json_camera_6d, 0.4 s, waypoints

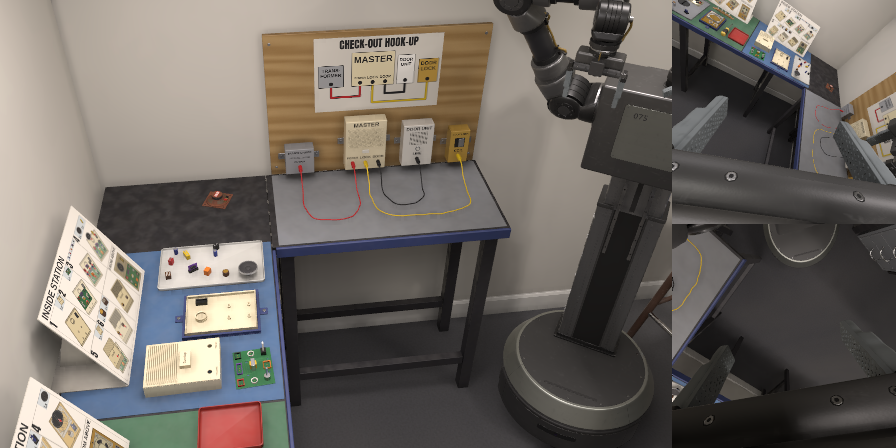R 642 -321 1705, 0 78 63, 89 29 -36, 110. L 750 -245 1468, -90 36 25, -18 -82 54, 110. Base. Camera 1382, 0 -78 -63
{"right": {"position": [0.642, -0.321, 1.705], "rotation": [0.461, -0.558, 0.690, 0.887, 0.292, -0.356], "gripper": 0.110}, "left": {"position": [0.750, -0.245, 1.468], "rotation": [-0.399, -0.446, -0.802, -0.177, -0.820, 0.544], "gripper": 0.110}, "base": [0.000, 0.000, 0.000]}

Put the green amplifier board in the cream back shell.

{"right": {"position": [0.641, -0.320, 1.704], "rotation": [0.461, -0.559, 0.690, 0.888, 0.291, -0.357], "gripper": 0.110}, "left": {"position": [0.749, -0.244, 1.468], "rotation": [-0.400, -0.444, -0.801, -0.177, -0.821, 0.543], "gripper": 0.110}, "base": [0.071, -0.003, -0.096]}
